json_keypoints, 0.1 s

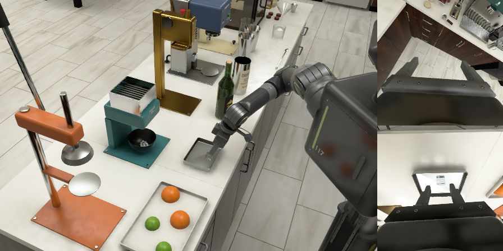R 275 -457 969, 26 -23 -94, 65 76 0, 48. L 457 627 1475, 47 48 -74, 86 -45 25, 110. Camera 770 474 1972, -29 -71 -65, -94 35 3
{"right": {"points": [243.3, -429.8, 1081.4, 252.5, -482.4, 968.8, 296.7, -431.3, 968.8]}, "left": {"points": [401.3, 569.8, 1564.8, 513.2, 597.8, 1492.0, 401.7, 655.8, 1458.8]}}

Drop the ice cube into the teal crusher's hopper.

{"right": {"points": [244.1, -430.7, 1076.8, 253.3, -483.4, 964.2, 297.5, -432.2, 964.2]}, "left": {"points": [401.1, 569.8, 1564.6, 513.2, 597.8, 1491.9, 401.7, 655.9, 1458.6]}}
